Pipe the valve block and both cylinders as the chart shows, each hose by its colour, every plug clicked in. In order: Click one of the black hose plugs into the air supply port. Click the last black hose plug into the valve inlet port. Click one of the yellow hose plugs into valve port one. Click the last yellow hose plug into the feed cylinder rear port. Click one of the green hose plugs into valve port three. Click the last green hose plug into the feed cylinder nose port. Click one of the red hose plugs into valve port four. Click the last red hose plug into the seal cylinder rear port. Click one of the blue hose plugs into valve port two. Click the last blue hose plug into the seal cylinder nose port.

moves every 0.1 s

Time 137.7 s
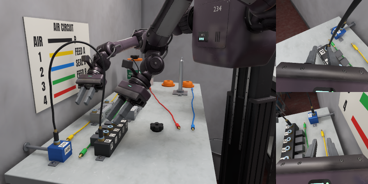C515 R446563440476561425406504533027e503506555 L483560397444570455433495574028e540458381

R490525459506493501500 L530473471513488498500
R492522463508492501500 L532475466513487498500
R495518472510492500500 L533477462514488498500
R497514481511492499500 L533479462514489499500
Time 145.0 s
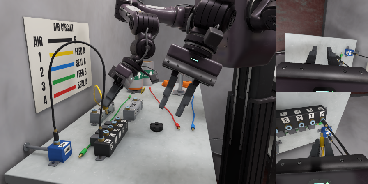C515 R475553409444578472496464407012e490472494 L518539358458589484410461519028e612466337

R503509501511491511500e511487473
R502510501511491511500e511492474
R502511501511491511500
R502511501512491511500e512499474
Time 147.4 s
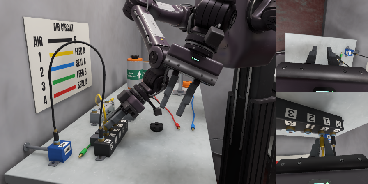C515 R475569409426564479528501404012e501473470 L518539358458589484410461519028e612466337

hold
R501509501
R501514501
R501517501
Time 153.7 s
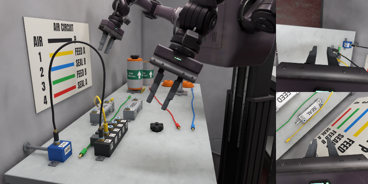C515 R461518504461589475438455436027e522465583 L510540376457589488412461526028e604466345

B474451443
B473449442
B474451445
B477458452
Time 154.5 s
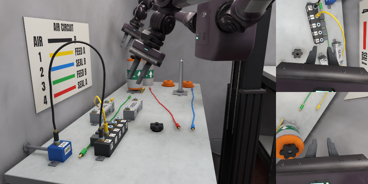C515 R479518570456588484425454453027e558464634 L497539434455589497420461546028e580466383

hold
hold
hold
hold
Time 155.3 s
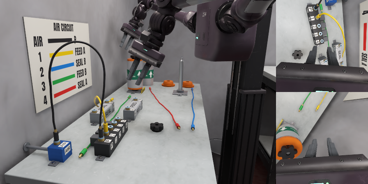C515 R479518569456588484425454452027e558464634 L496539432455589498420461546028e579466383

L501499501
L499498504503501499500
L496499509506501498500
L491503518510502496500
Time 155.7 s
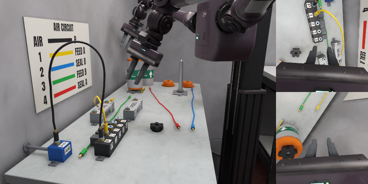C515 R479517569456588484425454452027e558464634 L495539435457590504420460544028e579466383

L485507527513503495500
L480511536514503494500
L478514543514502493500
L478516547513502493500
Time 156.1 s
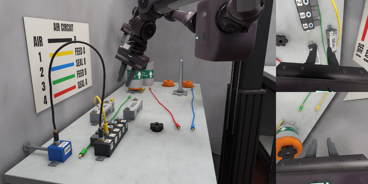C515 R479518569456589484425454452027e558464634 L485545452467591524417460539028e567463388

L479517549512502494500
L480517549510502494500
R502499500 L481517548509501493500
L482517549509501493500
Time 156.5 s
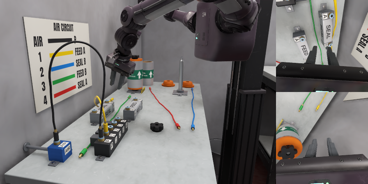C515 R479518569456588484425454452027e559464634 L476553473478590538414463535028e549465398

L483518550509501493500
L484518550509500493500
L486517550509500492500
L488517550509499492500
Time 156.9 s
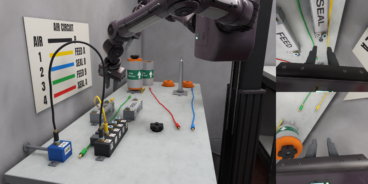C515 R479518569456588484425454452027e559464634 L469561495489586550410470531028e534473413

L489517551508499491500
L491517550508499490500
L492517550509498489500
L494517547510497487500
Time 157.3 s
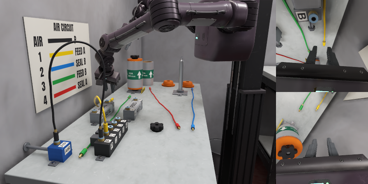C515 R479518569456588484425454452027e559464634 L464569518501579561405482526028e524483431

L497517543510496486500
L499516535509496487500
L501514527507496489500
L502511517505497492500
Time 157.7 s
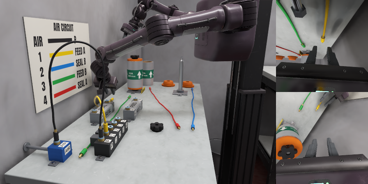C515 R479518569456588484425454452027e559464634 L463576533512570570402498520028e522495449

L502507509503498496500
hold
L501500499501499500500
hold
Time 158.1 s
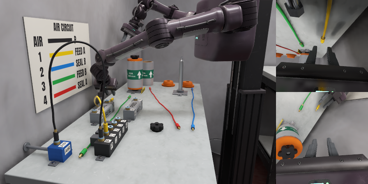C515 R479518569456588484425454452027e559464634 L463577534513568572402500518028e522498453

L502499499500500500500
L502499500
L502503501
L502507502
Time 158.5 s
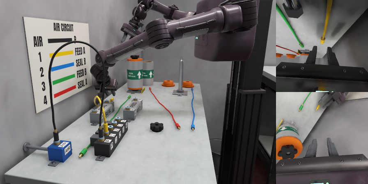C515 R479518569456588484425454452027e559464634 L463579535513568572402500518028e522498454

L502511504
L502513505
L503512505
L503511504
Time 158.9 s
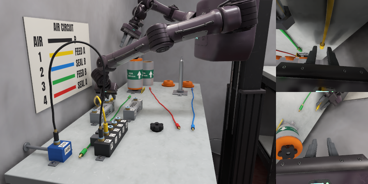C515 R479518569456588484425454452027e559464634 L463584537513568572402500518028e523502459

L502508503
L503505502
L502502500
hold
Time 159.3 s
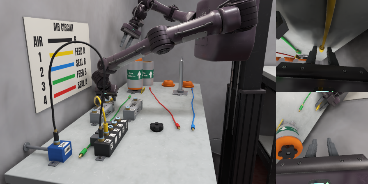C515 R479518569456588484425454452027e559464634 L463586538513568572402500518028e524504462

hold
L502500499500500500473
hold
hold
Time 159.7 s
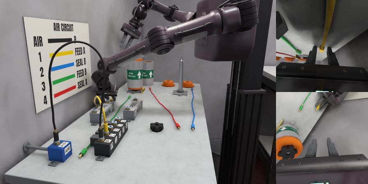C515 R479518569456588484425454452027e558464634 L463586538514568572402500518028e524504463

hold
hold
hold
hold
hold
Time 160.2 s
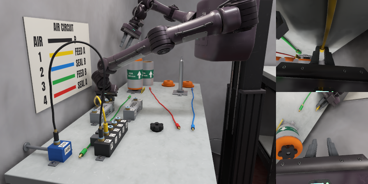C515 R479518569456588484425454452027e559464634 L463586538514568572402500518013e524504463

R501497498499501500500 L502497496499500502500
R500494497497501499500 L502493492499501504500
R500491496494502498500 L501487486498504508500
R500488494492504497500 L502484482496506512500
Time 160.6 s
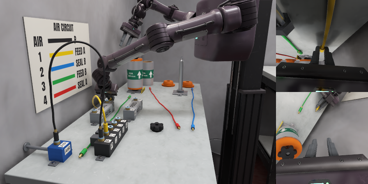C515 R478516569457588481423453456027e559464634 L463584536511570570402494521013e523500456

R499485493490505496500 L503483478495506515500
R498484491489505495500 L504483475494507516500
R497483489488505494500 L503483472493507516500
R496483488488506494500 L503483470493506516500
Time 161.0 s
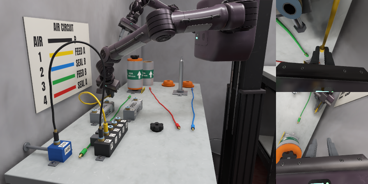C515 R477509565462587469417453470027e558464634 L464577525500578563409474532013e522490440

R495483487488506494500 L505483467492505516500
R495482485488506494500 L506482465491505516500
R496483485489506494500 L507483463490505515500
R496483485489506494500 L509483463489504515500
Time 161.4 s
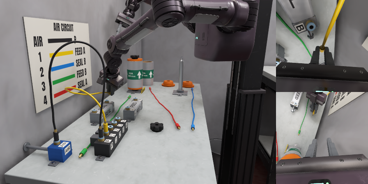C515 R474502560467584457410458486027e556462632 L466570510484584552420458543013e526478425

R496484486489507494500 L510483463488504515500
R496486487489507494500 L511483463487503514500
R497488487489507494500 L513484464487503513500
R498490489490507493500 L514486466486503512500
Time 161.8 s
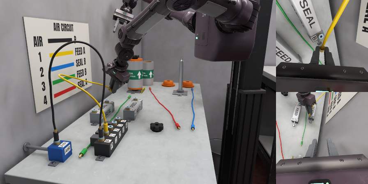C515 R472496554470579447406466502027e554462631 L471563495468587537433451555013e534467415

R500493491490507493500 L515487467485502512500
R502497494490508493500 L515488470484502511500
R504502499491509493500 L516491473484502510500
R507505503492509493500 L516493476483502509500
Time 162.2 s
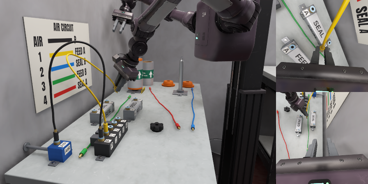C515 R472495552472574439404478518027e554464632 L477558481454587518443455569013e539459411

R510511507492509493500 L516495479483502508500
R512516512493510493500 L516497482482503507500
R515521517495510493500 L515501485482503506500
R517524520496510493500 L514503488482503506500
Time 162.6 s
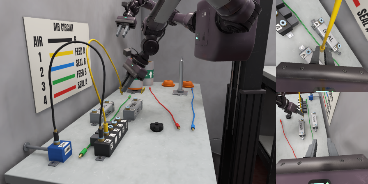C515 R477502557470571436406491534027e562472637 L484557473445583498450470581013e537454417

R517526521497511494500 L513506491481503505500
R517526521499511495500 L511509493482503503500
R515522520500510496500 L509512494483503502500
R512517516501509497500 L507513495486503502500
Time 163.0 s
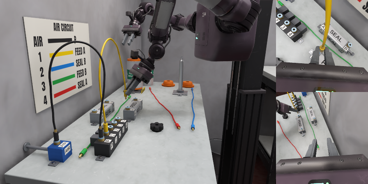C515 R483513567466572439413500549027e574480640 L488561470440577478456491589013e529454433

R509512510502507498500 L505512497490502502500
R506507505501504499500 L503508498494501501500
R504503502501502500500 L502504499497500500500
L502501500499500500500
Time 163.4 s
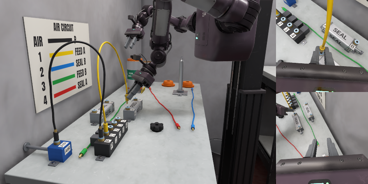C515 R486517570463573443416500555027e578483641 L489565470438573471458500591013e526458441

hold
hold
hold
hold
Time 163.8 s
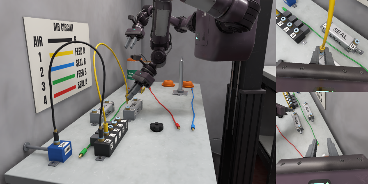C515 R486517570463573443416500555027e578483641 L489565470438573471458500591013e526458442

L501500498
R501499498 L501500497
hold
hold
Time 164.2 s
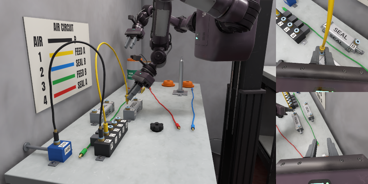C515 R486517570463573443416500555027e578482641 L489565469438573471458500591013e526458441

hold
hold
hold
L501503500
L502506501
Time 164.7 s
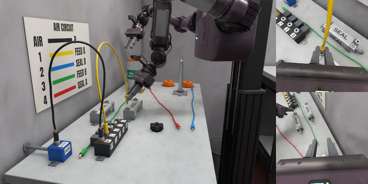C515 R486517570463573443416500555027e578482641 L489565470438573471458500591013e526458442

L502508501
L501508500
L501509499
L502510499
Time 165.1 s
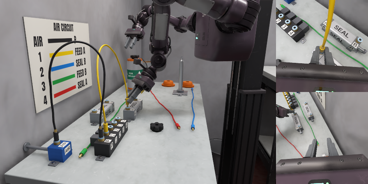C515 R486517570463573443416500555027e578482641 L489569470438573471458500591013e524461443

hold
L501505499
hold
hold
L501508499
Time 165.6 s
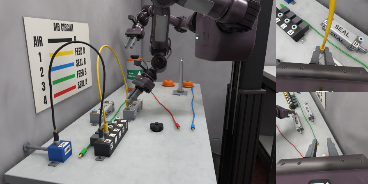C515 R486517570463573443416500555027e578482641 L490570470438573471458500591013e524462444

L501513499
L501516499
L501517499
L501514499
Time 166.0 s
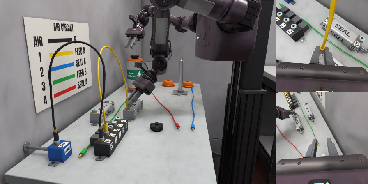C515 R486517570463573443416500555027e577482641 L490572470436571470458500591013e523464445

hold
L501509499
L501504499
L501500499
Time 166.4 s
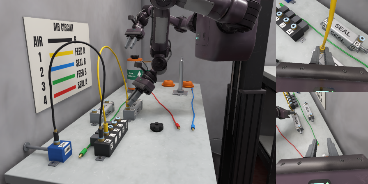C515 R486517570463574443416500555027e577482641 L489572470437572471458500591013e524464445

L501498499
L501497500
hold
hold
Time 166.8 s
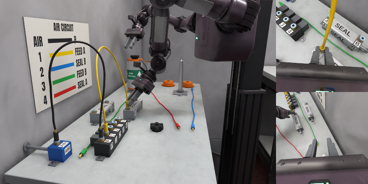C515 R486517570463573443416500555027e578483641 L489572470439573471458500591013e524463444

hold
hold
hold
L501499499
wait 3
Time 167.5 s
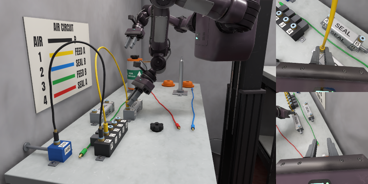C515 R486517570463573443416500555027e578482641 L489572470439574471458500591013e524463444

hold
hold
hold
hold
L501499499500500500515
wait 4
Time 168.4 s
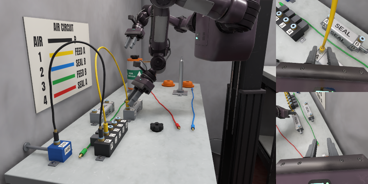C515 R486517570463573443416500555027e578482641 L489571470439573471458500591028e524463443

hold
hold
L504497500
L509491502501500500500
L513484501503499500500
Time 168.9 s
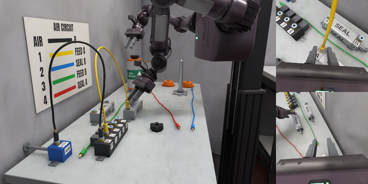C515 R486517570463573443416500555027e578482641 L491570470439574472458500591028e524462443

L517479499506497499500
L517476493509495498500
L514475486511493497500
L510475478513490497500
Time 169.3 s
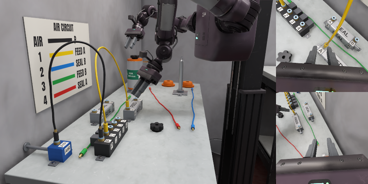C515 R486517570463573443416500555027e578482641 L497560468443579477451490587028e530453431

L505475471513489497500
L500475466512488498500
L497476464512487499500e545506441
L495479466510487500500e540515450
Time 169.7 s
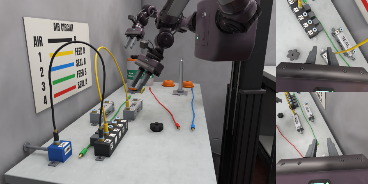C515 R486517570463573443416500555027e578482641 L497549454449584483436476573028e548451405

L495483470508488501500
L495487479506490501500
L497492487504493501500
L499496493502495501500
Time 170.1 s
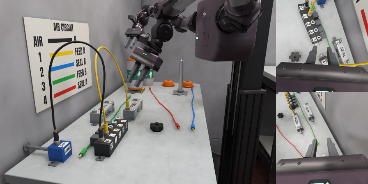C515 R486517570463573443416500555027e578482641 L495543444450585484427468560028e559455395

hold
hold
L501499500
B501503500
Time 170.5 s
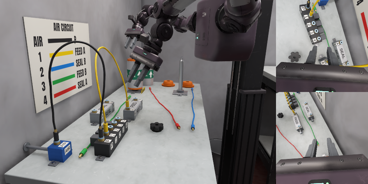C515 R486517570463573443416500555027e578482641 L495543444450585483426468559028e559455395

B503510500
B506520500
L500501496501500500500 B510530500
B513539500
